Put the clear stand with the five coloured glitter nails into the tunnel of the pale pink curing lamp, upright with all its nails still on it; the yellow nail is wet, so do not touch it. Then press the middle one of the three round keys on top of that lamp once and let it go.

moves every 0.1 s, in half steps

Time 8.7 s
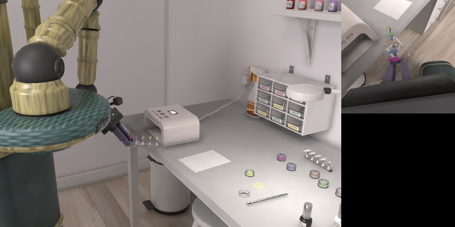C520 R466635538564576489483500401015e434512551

R440512590500468500500e518522506
R453510585500472500500e516520506
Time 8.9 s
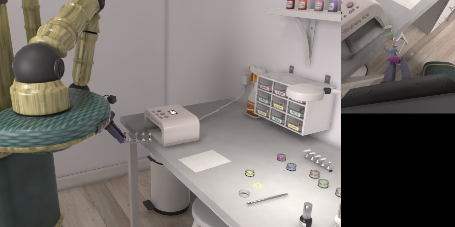C520 R461636546565576495492500400015e436514551

R469506571500476500500e498512505
R481504553500480500500e491508504
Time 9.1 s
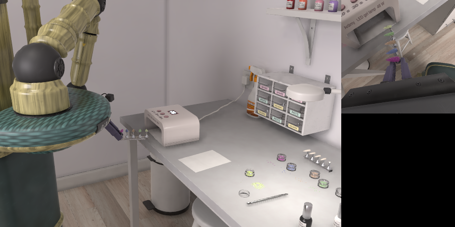C520 R457637554565576501501500400015e436515552

R487500538502488499500e490502502
R495500519503494501500e494500500
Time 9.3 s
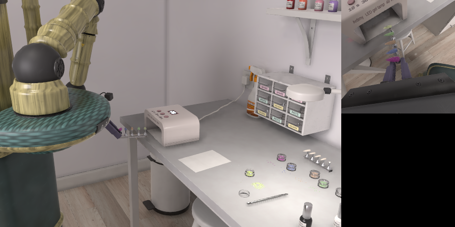C520 R455637559565576505507500400015e435516552

hold
R499498498500500500500
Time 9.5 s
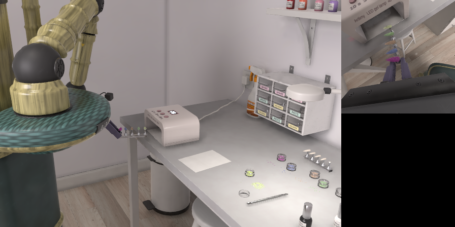C520 R455637559564576505507500400015e435516552

hold
hold
R515500505500492500500
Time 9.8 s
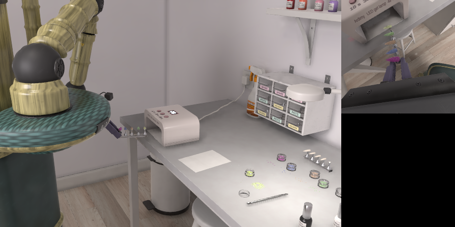C520 R455637559564576505507500400015e435516552

R532502510498484501500
R552502515498478501500
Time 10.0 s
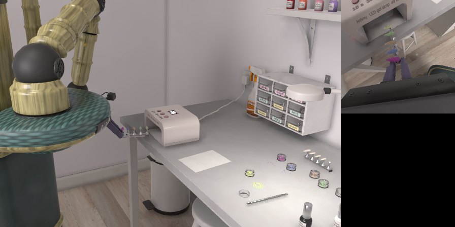C520 R459637560564577508513500401015e437515552

R563500521500472500500
R574500526502470499500
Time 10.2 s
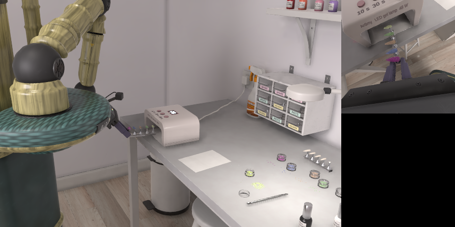C520 R465637562562577514523499403015e442515551

R580500525502472499500
R575500523500478500500
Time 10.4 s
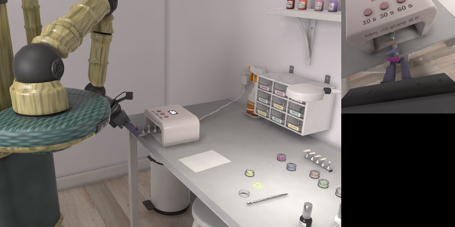C520 R472637564561577520531500405015e448515549

R565498521500484500500
R553500517
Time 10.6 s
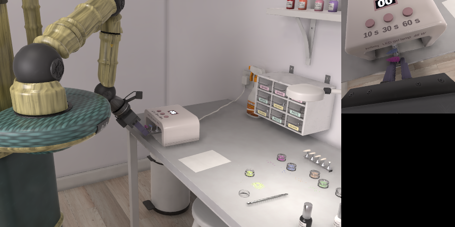C520 R480638566559577524538500408015e453514547

R545502514500496500500
R532506510
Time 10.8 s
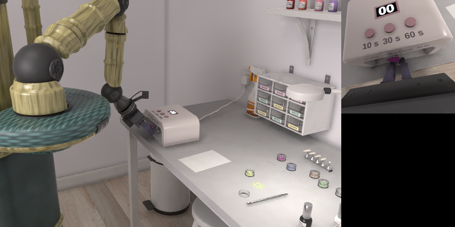C520 R485638568559577526540500409015e456515546

R522508506
R512508504
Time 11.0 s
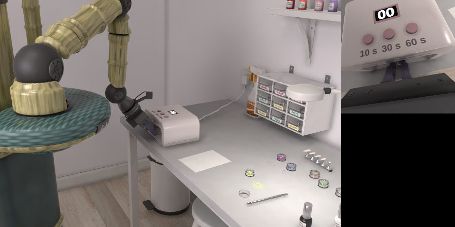C520 R489639569558577526541500409015e458516546

R508508503
R503506501
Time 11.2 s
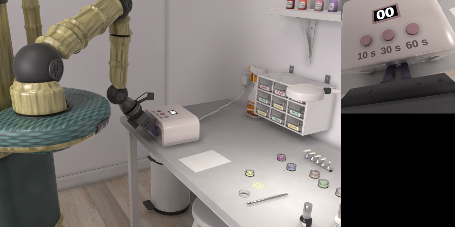C520 R490640570558577526541500409015e459517546

R500506500
hold
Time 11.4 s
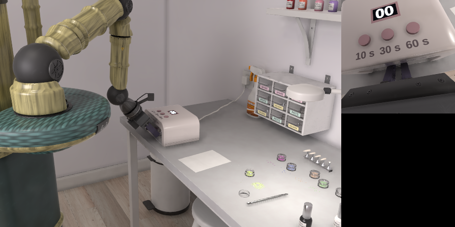C520 R490641570558577526541500409015e459517546

R500500500
hold
hold
